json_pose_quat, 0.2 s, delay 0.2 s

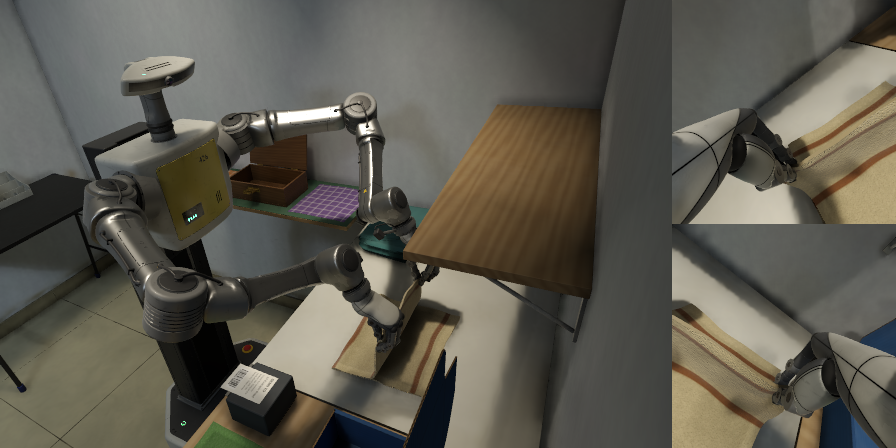R 698 -84 130, -9 0 -100, 100 1 -9, 0, tips 17 43 134, 26 54 136, 3 51 134, -11 50 131. L 705 167 129, -9 0 -100, -100 0 9, 0, tips 17 -41 135, 25 -55 136, 7 -56 136, -11 -51 131. Base. Camera 1002 -753 904, -44 74 -52, 88 46 -10
{"right": {"position": [0.698, -0.084, 0.130], "rotation": [0.033, -0.702, -0.711, 0.032], "gripper": 0.000, "thumb": [0.017, 0.043, 0.134], "index": [0.026, 0.054, 0.136], "middle": [0.003, 0.051, 0.134], "ring": [-0.011, 0.050, 0.131]}, "left": {"position": [0.705, 0.167, 0.129], "rotation": [0.033, 0.707, -0.706, -0.031], "gripper": 0.000, "thumb": [0.017, -0.041, 0.135], "index": [0.025, -0.055, 0.136], "middle": [0.007, -0.056, 0.136], "ring": [-0.011, -0.051, 0.131]}, "base": [0.000, 0.000, 0.000]}

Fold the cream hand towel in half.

{"right": {"position": [0.717, -0.084, 0.110], "rotation": [0.047, -0.702, -0.710, 0.046], "thumb": [0.022, 0.081, 0.113], "index": [0.019, 0.030, 0.124], "middle": [0.005, 0.041, 0.129], "ring": [-0.011, 0.052, 0.132]}, "left": {"position": [0.724, 0.167, 0.109], "rotation": [0.047, 0.706, -0.705, -0.047], "thumb": [0.023, -0.086, 0.111], "index": [0.019, -0.030, 0.123], "middle": [0.005, -0.042, 0.128]}}
